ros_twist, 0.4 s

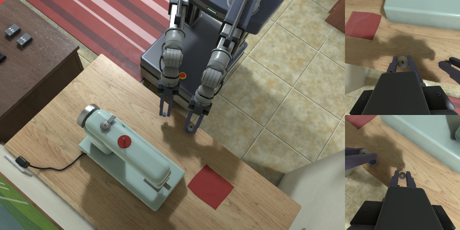R 654 229 50, 49 31 -81, 53 -85 0, 20. L 641 348 47, 56 16 -81, 26 -96 0, 28. Camera 1040 451 1199, -32 -16 -93, -62 78 8

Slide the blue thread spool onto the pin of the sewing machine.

right_twist: {linear: {x: 0.000, y: 0.000, z: 0.081}, angular: {x: 0.00, y: 0.00, z: 0.00}}
right_gripper: {position: 0.000}
left_twist: {linear: {x: 0.000, y: 0.001, z: 0.082}, angular: {x: 0.00, y: 0.00, z: 0.00}}
left_gripper: {position: 0.000}
